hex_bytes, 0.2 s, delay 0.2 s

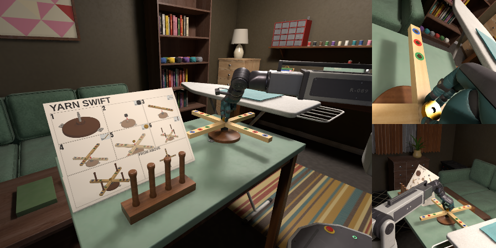R 190 302 876, -1 100 0, -7 0 100, 20, tips 14 31 122, 24 65 123, 6 67 123, -8 28 66, -16 30 57. Base. Camera 400, 0 36 93, 100 0 0

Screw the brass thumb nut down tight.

8057FD8047FE80CACAF608027F48017FA80880C800800800800800800800800800800800800
